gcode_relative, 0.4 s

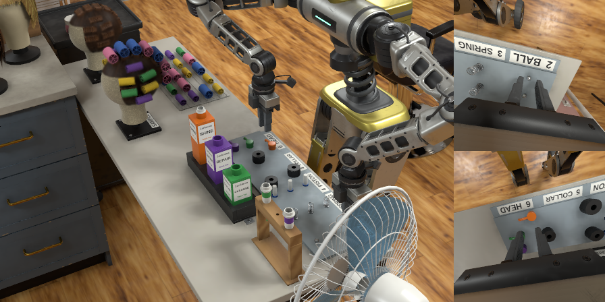R 246 -106 877, 0 0 -100, 0 100 0, 25. L 238 334 827, 0 0 -100, 1 100 0, 25. Base. Camera 1038 1428 1979, -32 -76 -57, -90 44 -7

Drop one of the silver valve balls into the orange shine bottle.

T2 G91 G1 X0.2 Y0.3 Z-4.5
